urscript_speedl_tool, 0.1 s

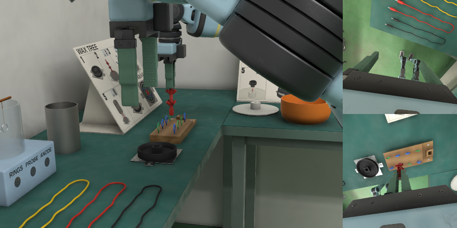R -9 254 1300, 0 100 1, 27 -1 96, 9. L -45 124 617, 0 100 0, 17 0 99, 110. Base. Camera 416, -1 26 97, 100 2 0

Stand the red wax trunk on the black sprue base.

speedl(in_tool([-0.010, -0.231, 0.008, 0.00, 0.00, 0.00]), a=5) # right
rq_move(241) # right
speedl(in_tool([0.000, 0.000, 0.000, 0.00, 0.00, 0.00]), a=5) # left
rq_move(0) # left
set_base([0.000, 0.000, 0.00])
